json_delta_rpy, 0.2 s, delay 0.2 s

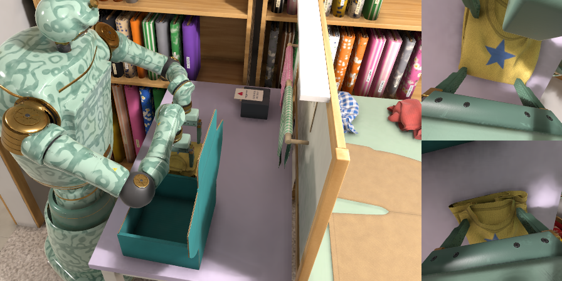R 392 22 29, 0 6 -100, -100 -1 0, 104. L 395 135 38, 1 -10 -99, -100 -1 -1, 105. Base. Camera 668 -867 944, -13 74 -66, 99 17 0

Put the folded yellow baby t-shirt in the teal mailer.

{"right": {"position": {"x": 0.7, "y": 0.2, "z": -1.8}}, "left": {"position": {"x": 0.4, "y": 0.4, "z": -3.1}}}
